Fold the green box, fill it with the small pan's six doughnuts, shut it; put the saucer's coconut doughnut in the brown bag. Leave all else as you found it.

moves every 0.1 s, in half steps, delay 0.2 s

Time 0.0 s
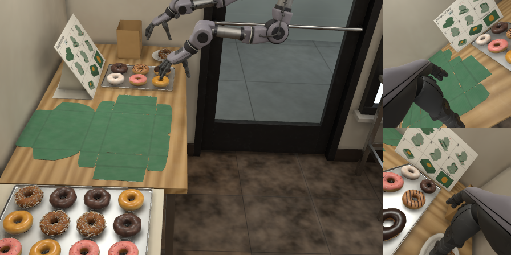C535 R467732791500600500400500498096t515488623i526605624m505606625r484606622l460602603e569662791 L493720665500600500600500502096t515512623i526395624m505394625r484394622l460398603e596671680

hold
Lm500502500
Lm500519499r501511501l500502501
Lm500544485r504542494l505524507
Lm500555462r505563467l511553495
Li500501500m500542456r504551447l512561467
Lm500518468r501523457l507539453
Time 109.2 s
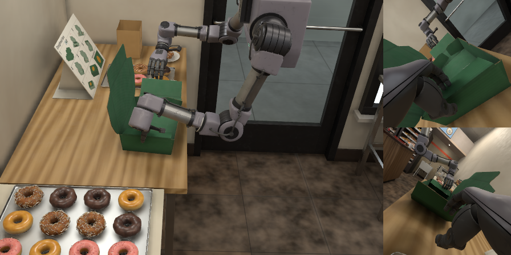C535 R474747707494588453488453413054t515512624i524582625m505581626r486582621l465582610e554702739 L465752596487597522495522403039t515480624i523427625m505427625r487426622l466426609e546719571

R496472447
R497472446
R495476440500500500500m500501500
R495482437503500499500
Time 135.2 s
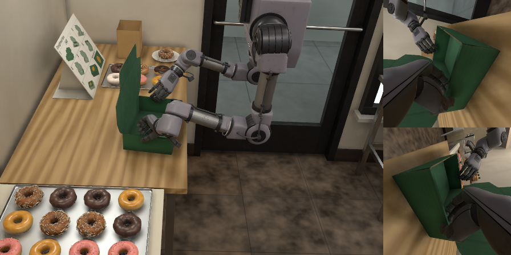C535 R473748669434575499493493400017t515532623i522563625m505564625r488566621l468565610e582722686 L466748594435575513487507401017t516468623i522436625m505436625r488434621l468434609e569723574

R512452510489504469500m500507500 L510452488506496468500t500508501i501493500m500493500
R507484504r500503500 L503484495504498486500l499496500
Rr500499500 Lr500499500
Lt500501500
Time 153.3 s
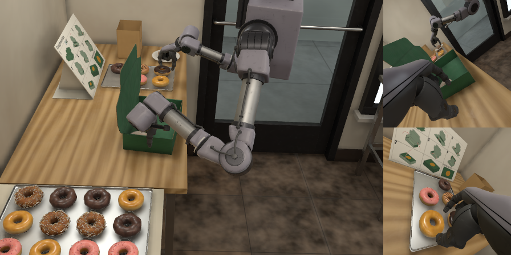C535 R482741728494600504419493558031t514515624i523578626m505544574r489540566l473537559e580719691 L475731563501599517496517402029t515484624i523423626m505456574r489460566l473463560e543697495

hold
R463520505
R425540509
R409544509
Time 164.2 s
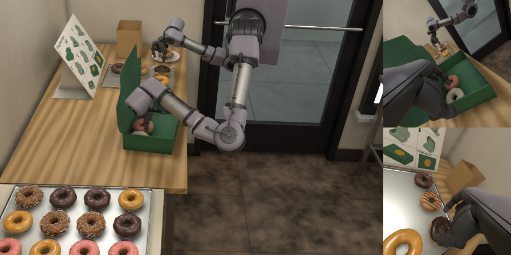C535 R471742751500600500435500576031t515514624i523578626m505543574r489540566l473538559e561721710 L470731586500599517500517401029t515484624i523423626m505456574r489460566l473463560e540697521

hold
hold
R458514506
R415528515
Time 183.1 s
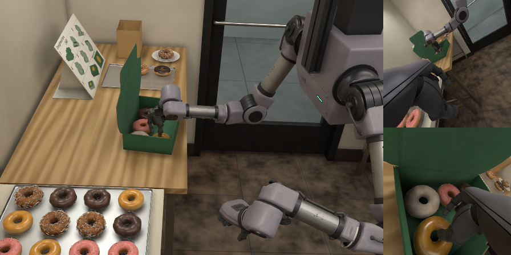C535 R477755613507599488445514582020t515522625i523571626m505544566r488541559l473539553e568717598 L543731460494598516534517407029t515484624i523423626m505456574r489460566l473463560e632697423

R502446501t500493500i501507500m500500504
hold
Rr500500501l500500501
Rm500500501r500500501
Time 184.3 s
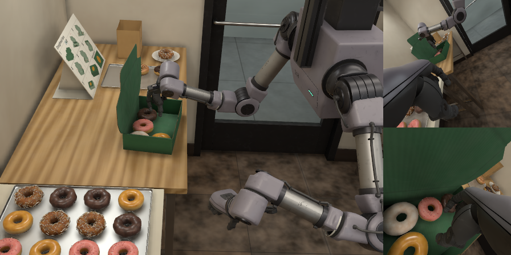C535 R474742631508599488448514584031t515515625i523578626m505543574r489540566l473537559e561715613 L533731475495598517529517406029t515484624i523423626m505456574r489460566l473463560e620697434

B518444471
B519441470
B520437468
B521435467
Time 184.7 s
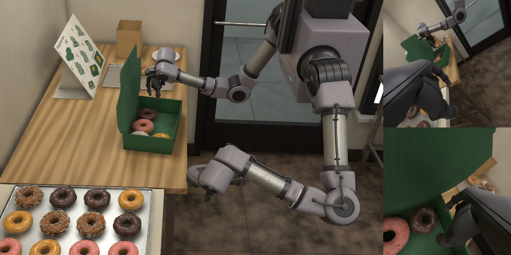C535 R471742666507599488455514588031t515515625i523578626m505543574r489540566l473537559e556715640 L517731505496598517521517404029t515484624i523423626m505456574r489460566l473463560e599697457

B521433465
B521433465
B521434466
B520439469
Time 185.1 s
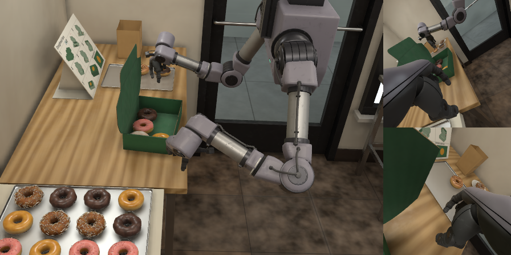C535 R471742708505599487465514592031t515515625i523578626m505543574r489540566l473537559e553715673 L500731543498598517511517402029t515484624i523423626m505456574r489460566l473463560e577697487

B519441470
B518447472
B516451474
B514457478
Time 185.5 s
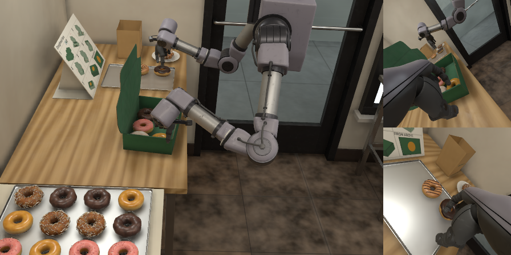C535 R474742745504599487473514595031t515515625i523578626m505543574r489540566l473537559e553715703 L488731579500598517502517402029t515484624i523423626m505456574r489460566l473463560e560697515

B512465482
B509473486
B507481490
B504489494
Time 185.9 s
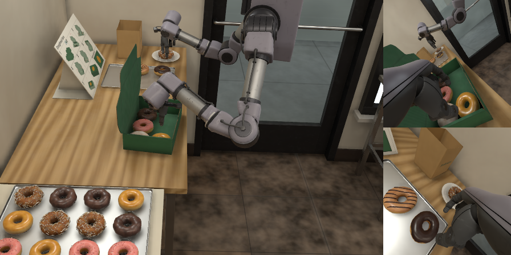C535 R478741768503599486479514597031t515515625i523578626m505543574r489540566l473537559e555715721 L482731601501598517496517402029t515484624i523423626m505456574r489460566l473463560e550697534

hold
hold
R486534491 B500500500
R470566491t500501500i500499500
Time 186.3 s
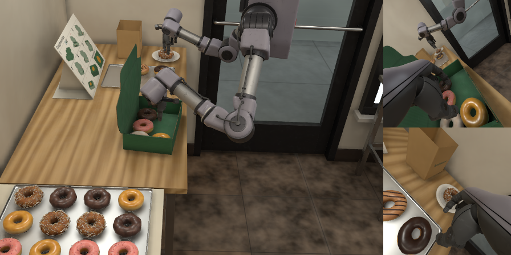C535 R479742772503599486480514597031t515515625i523578626m505543574r489540566l473537559e555715724 L482731605501599517495517402029t515484624i523423626m505456574r489460566l473463560e549697537

R465578487
R470572488t500502500i500497500
R481558493t501503499i500496499
R492544497t500506499i499494499m500500498r500500498l500500498
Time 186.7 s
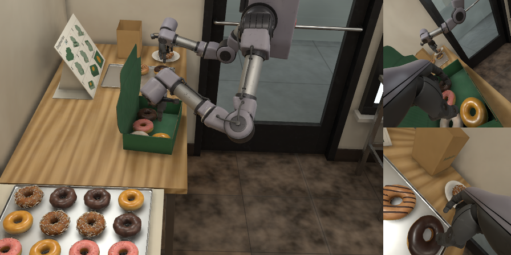C535 R473757770504599486480514597030t515515625i523577626m505543574r489540566l473537559e551715720 L481731605501599517495517402029t515484624i523423626m505456574r489460566l473463560e549697537

R500536500t500502500i500498500m500501500r500500501l500500501
R500534500t500501500i500498500m500500501r500500501l500500501
R500520500t500504500i499495499m500500498r500500499l500500499
Rt500499500i500499500m500500501r500501500l500501500
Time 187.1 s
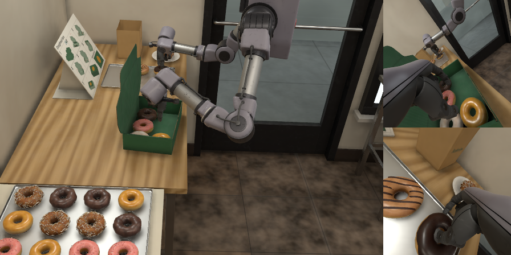C535 R472765770504599486480514597024t515519624i523572626m505544574r489540566l473537560e551715720 L482731605501598517495517402029t515484624i523423626m505456574r489460566l473463560e549697537

Rt500500501i500502500r500500501l500500501
Rt500500501i500501501r500500501l500500501
Rt500505500i500496500
Rt500506500i500496500
Rt500507500i500495500
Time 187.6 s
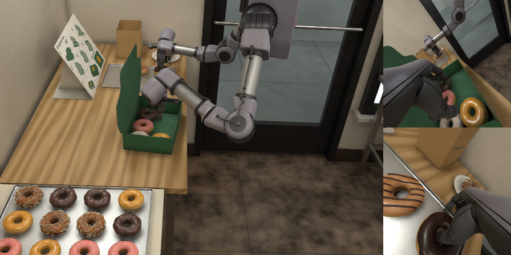C535 R472766770503599486480514597021t515521625i523570626m505544575r489540566l473538560e551715720 L481731605501598517495517402029t515484624i523423626m505456574r489460566l473463560e549697537

Rt500503499i500498499m500500499
Rt501506498i500494498m500500497r500500498l500500498
Rr500500497
Rt501506499i500493499m500500497r500500497l500500497
Rm500500497r500500497
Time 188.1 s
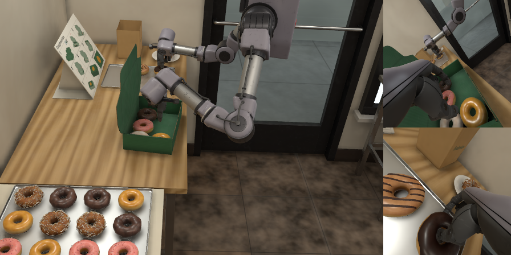C535 R472766770503599486480514597018t515524624i522568625m505544572r489540564l473538558e551715720 L481731605501598517495517402029t515484624i523423626m505456574r489460566l473463560e549697537

Rm500500497r500500497l500500498
Rt501506499m500500497r500500497l500500498
R500496500
R500476500m500500497r500501498l500501498
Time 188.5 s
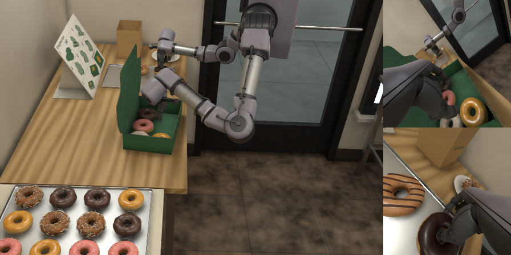C535 R472766770503599487480514597017t515524624i522568625m505544569r489540561l473538556e551715720 L481731605501598517495517402029t515484624i523423626m505456574r489460566l473463560e549697537

R502450501
R507426504
R516416508
R530414512
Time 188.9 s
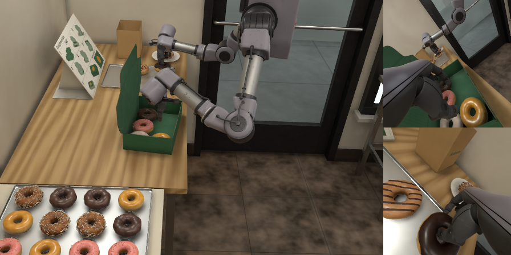C535 R473756770503599487480514597017t515524624i522567625m505544566r488541559l473539554e552715720 L481731605501598517495517402029t515484624i523423626m505456574r489460566l473463560e549697537

R539420513
R528452508
hold
hold
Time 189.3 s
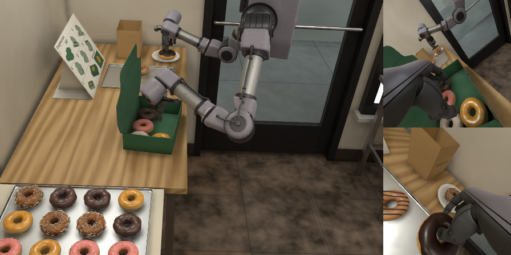C535 R479741772503599487480513597017t515524624i522567625m505544566r488541559l473539554e555715724 L482731605501598517495517402029t515484624i523423626m505456574r489460566l473463560e549697537

hold
hold
B498505503
B494513508
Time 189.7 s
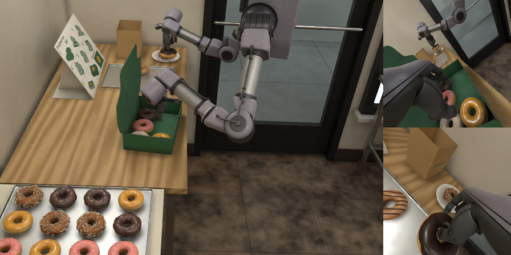C535 R480741772503599487480514597016t515524624i522567625m505544566r488541559l473539554e555715724 L481731605501598517495517402029t515484624i523423626m505456574r489460566l473463560e549697537

B490522513
B485531519
B481538524
B478545528
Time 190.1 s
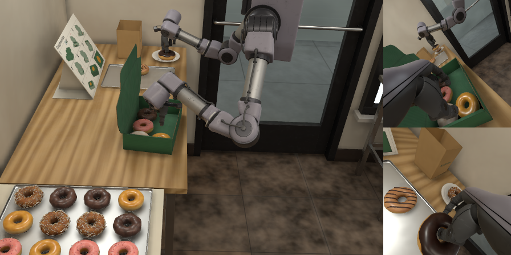C535 R477740759504599487476514596016t515525624i522567625m505544566r488541559l473539554e554715714 L485731592500598517499517402029t515484624i523423626m505456574r489460566l473463560e555697526

B475551532
B473555534
B471559536
B470560537
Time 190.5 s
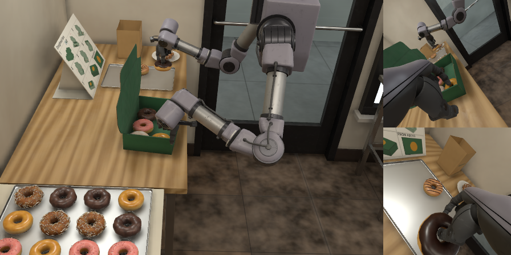C535 R473740725505599487467514593016t515525624i522567625m505544566r488541559l473539554e554715687 L497731560498598517508518402029t515484624i523423626m505456574r489460566l473463560e573697501

R501498503499500502500 B469561538
B470560537
B472557535
R498498503 B474553534
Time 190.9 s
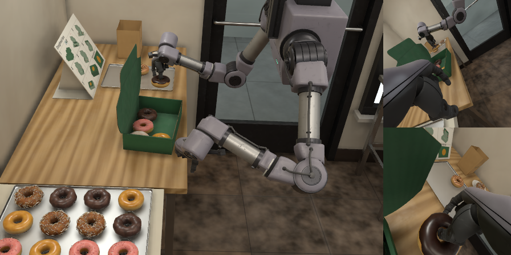C535 R474741683506599487457514589016t515525624i522567625m505544566r488541559l473539554e558715656 L516731522496598517519517403029t515484624i523423626m505456574r489460566l473463560e598697472

B476548531
B479543527
B482537522
B487528517
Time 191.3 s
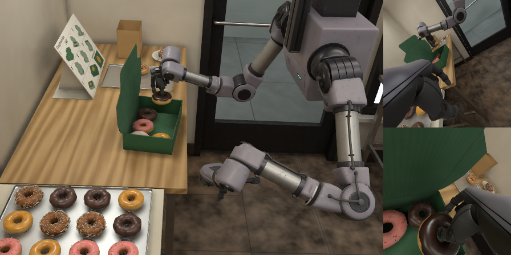C535 R477741649507599488449514585016t515525624i522567625m505544566r488541559l473539554e564715630 L535731493495598517529517406029t515484624i523423626m505456574r489460566l473463560e621697451

B491519512
B495509506
hold
hold
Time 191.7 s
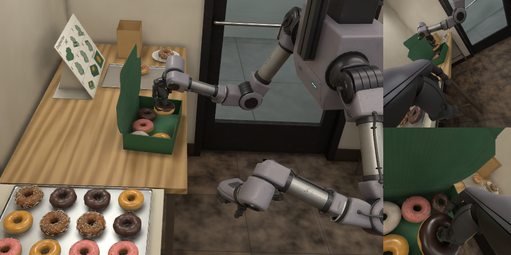C535 R480741635508599488445514583016t515525624i522566625m505544566r488541559l473539554e567715620 L544731481494598516532517407029t515484624i523423626m505456574r489460566l473463560e631697443

hold
hold
hold
hold
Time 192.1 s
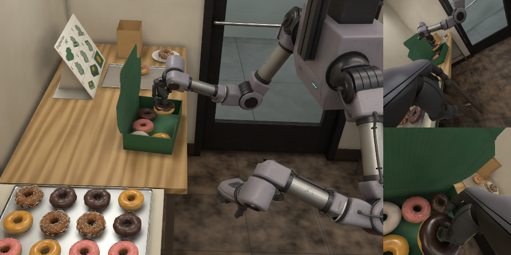C535 R480741636508599488445514583016t515525624i522566625m505544566r488541559l473539554e567715620 L543731482494598516532517407029t515484624i523423626m505456574r489460566l473463560e631697443

hold
R497544501500498500500
R495588504
R501596503
R500584500
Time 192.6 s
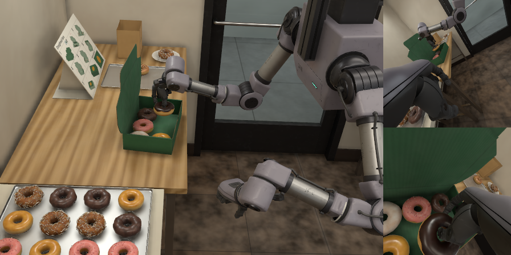C535 R479747636508599488445514582015t515525624i522566625m505544566r488541559l473539554e569716620 L543731482494598516532517407029t515484624i523423626m505456574r489460566l473463560e631697443

R500566500
R500548500t500504499i500496499
R500528500t500501500i500499500
R500512500t500499500i500501500
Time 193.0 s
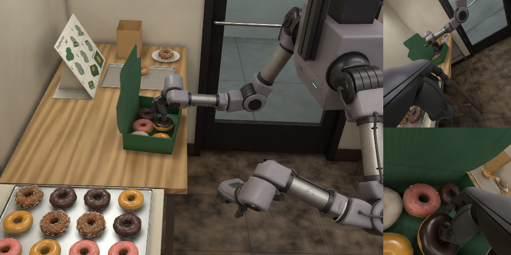C535 R479764637508599488445514582015t515525624i522566625m505544566r488541559l473539554e571717619 L543731482494598516532517407029t515484624i523423626m505456574r489460566l473463560e631697443

R500500500
R500492500t500499500i500501500
R500474500t500499500i500501500
R500452500
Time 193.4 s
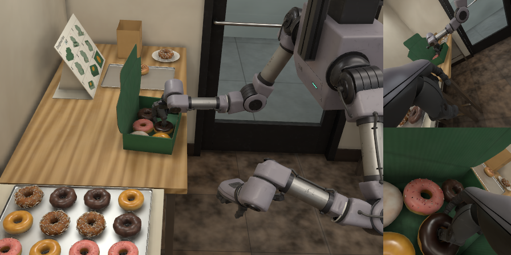C535 R479766637508599488445514582017t515524624i522568625m505544566r488541559l473539554e572717619 L543731482494598516532517407029t515484624i523423626m505456574r489460566l473463560e631697443

R497426501t500496500i500504500
R500412500500496500500t500499500i500502500m500500504r500499503l500499503
R507426500501480498500t500496500i500505500m500500506r500499505l500499504
R516458501501462498500t500499500i500501500m500500506r500499506l500499504
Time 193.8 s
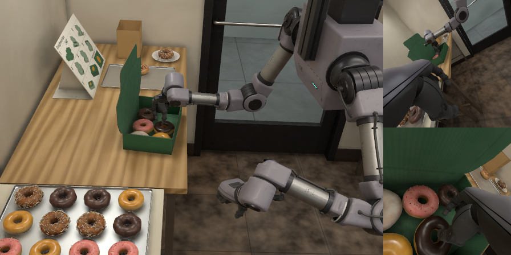C535 R479754637507599488444514582021t515522624i523570626m505544566r488541559l473539554e570717620 L543731482494598516532517407029t515484624i523423626m505456574r489460566l473463560e631697443

R522476502500448500500t500495500i500505500m500500504l500500503
R524486503498442499500t500498500i500501500m500500503
R524488503498440499500t500495500i500504500r500500501
R524488503500438500500t500499500i500501500
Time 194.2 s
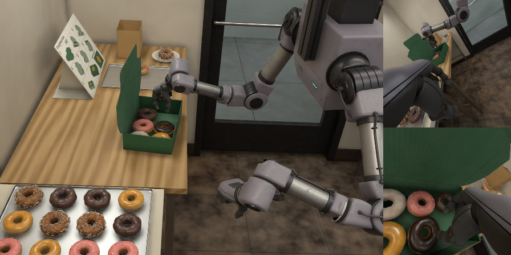C535 R483745637510599492422513562026t515518624i523574626m505544573r489540565l473538558e576718628 L543731482494598516532517407029t515484624i523423626m505456574r489460566l473463560e631697443

R524490503500440500500t500497500i500503500
R522492502498444499500i500502500
R513494501498466499500
R504498500498488499500
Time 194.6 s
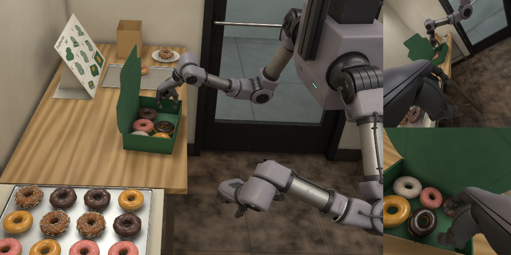C535 R488742638514599498403514521030t514516624i523577626m505544574r489540566l473538559e583716641 L543731482494598516532517407029t515484624i523423626m505456574r489460566l473463560e631697443

R501500498
hold
hold
B503495497
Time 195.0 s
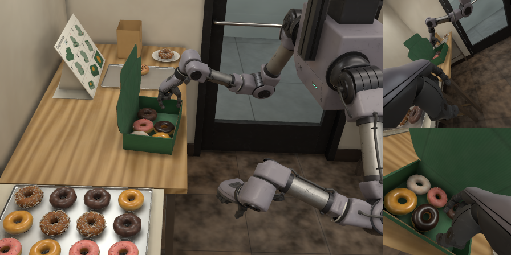C535 R490742638514599499402514511031t514515624i523578626m505544574r489540566l473538559e584716643 L543731482494598516532517407029t515484624i523423626m505456574r489460566l473463560e631697443

B508488493
B514480488
B519472483
B523465478
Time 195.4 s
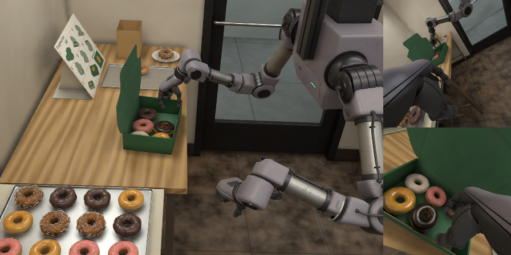C535 R488742642514599498402514512031t514515624i523578626m505544574r489540566l473538559e581716648 L540731486495598516531517406029t515484624i523423626m505456574r489460566l473463560e625697447

B527459474
B531453470
B534448468
B535446467
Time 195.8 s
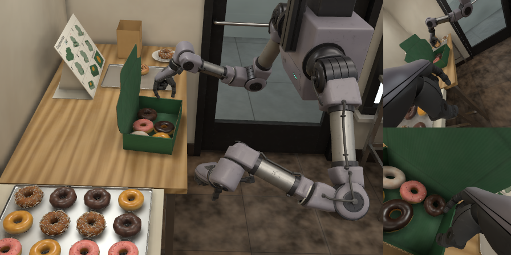C535 R481742666514599497403514519031t514515624i523578626m505544574r489540566l473538559e574716667 L522731506496599517524517404029t515484624i523423626m505456574r489460566l473463560e602697463

R503502499500500500500 B537443465
B537442464
B537443464
B536445465
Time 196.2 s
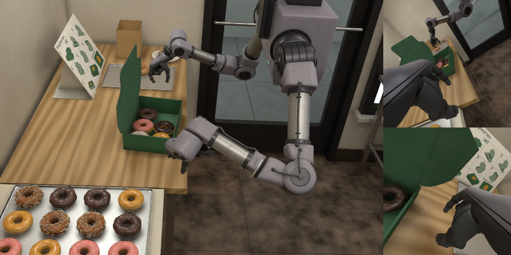C535 R474742702513599496405514529031t514515624i523578626m505544574r489540566l473538559e567716693 L497731538497598517514517403029t515484624i523423626m505456574r489460566l473463560e572697487

B533449468
B531452471
R500500500 B527458474
B523464477
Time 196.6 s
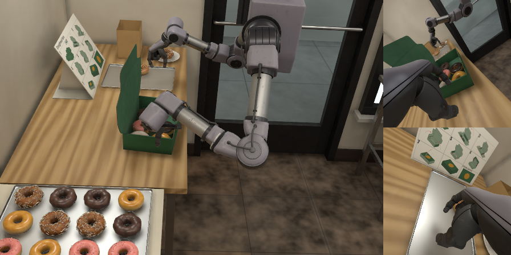C535 R470742737513599494409514539031t514515624i523578626m505544574r489540566l473538559e562716718 L477731572499598517504517402029t515484624i523423626m505456574r489460566l473463560e547697513

B519472482
B514480487
B509488492
hold
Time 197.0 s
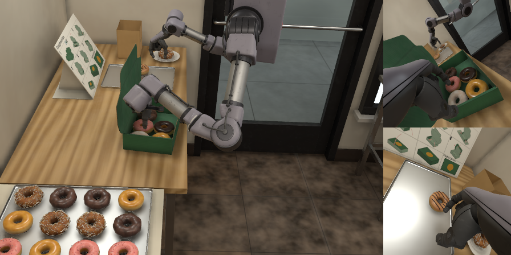C535 R470741760512599494411514544031t514515624i523578626m505544574r489540566l473538559e561716733 L466731595500598517498517402029t515484624i523423626m505456574r489460566l473463560e534697529

hold
R495506497 B500500500
R462520504
R425534509
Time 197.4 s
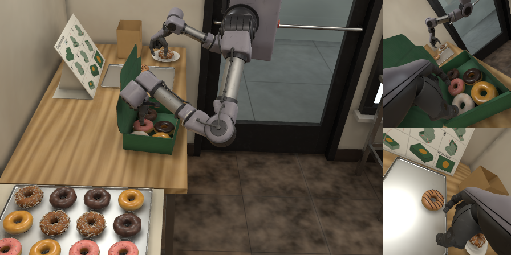C535 R470742762513599493412514545031t514515624i523578626m505544574r489540566l473538559e560716734 L465731597501599517497517402029t515484624i523423626m505456574r489460566l473463560e533697530

R409544506
R409546506t501501500
R409548509
R412546508t501502500i500498500
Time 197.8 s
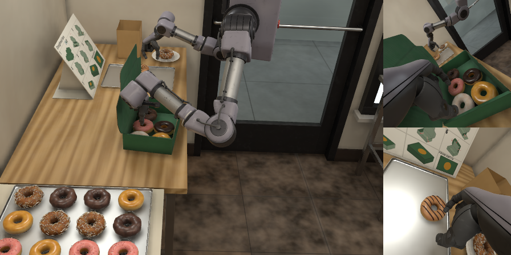C535 R455750764513599493412515545031t514515624i523578626m505544574r489540566l473538559e541715727 L465731597500599517497517402029t515484624i523423626m505456574r489460566l473463560e533697530

R440544505t500503500i500497500
R469542504t500505500i500495500m500500497r500501498l500500498
R490542501t500502500i500498500m500499500r500500501l500500501
R497540501t500501500i500498500m500500501r500500501l500500501
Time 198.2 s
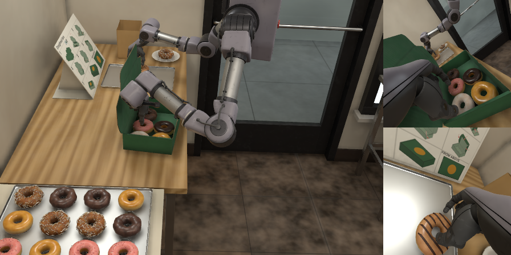C535 R439760765513599493412515545028t515517624i523576626m505544574r489540566l473538559e528710724 L465731598500598517497517402029t515484624i523423626m505456574r489460566l473463560e533697530

R500524500t500505499i500494499m500500499r500500499l500500499
Rt500499500i500499500m500500501r500500501l500500501
Rt500504500i500496500m500500499r500500499l500500499
R500500500t500500501i500500501m500500501r500500501l500500501
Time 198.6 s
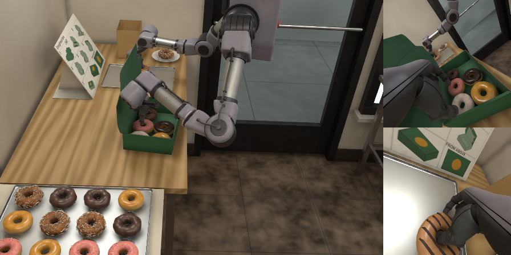C535 R439766765513599493412514545022t515521624i523571625m505544573r489540565l473538558e527710723 L465731598500598517497517402029t515484624i523423626m505456574r489460566l473463560e533697530

Rt500504500i500496500
Rt500504500i500495500
Rt500505500i500497500
Rt500501500
Rt501505499i500494498m500500499r500500499l500500499
